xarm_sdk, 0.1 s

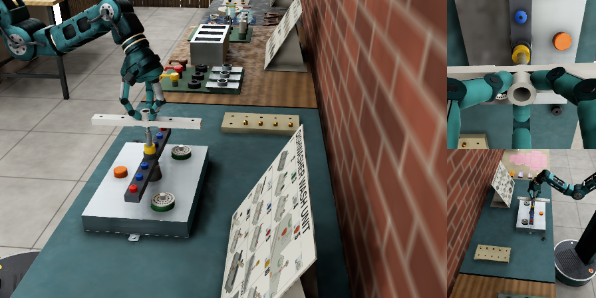R 467 -317 1036, 0 0 -100, -54 84 0, 21, tips 0 -18 151, 16 9 152, -16 9 152. Base. Camera 292 -1340 1504, 30 82 -49, 94 -35 0
arm.set_servo_cartesian([467.2, -317.4, 1036.0, 179.8, -0.1, -147.3])
arm.set_gripper_position(118)
arm.move_thumb(0.0, -18.2, 151.3)
arm.move_index(16.2, 9.4, 151.6)
arm.move_middle(-16.3, 9.4, 151.8)
base.move(0.0, 0.0, 0.0)

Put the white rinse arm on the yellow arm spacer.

arm.set_servo_cartesian([467.6, -316.1, 1021.9, 179.8, 0.0, -147.6])
arm.set_gripper_position(112)
arm.move_thumb(0.0, 7.9, 136.3)
arm.move_index(-21.7, -7.6, 121.6)
arm.move_middle(21.7, -9.6, 119.9)
base.move(0.1, 0.0, 0.0)
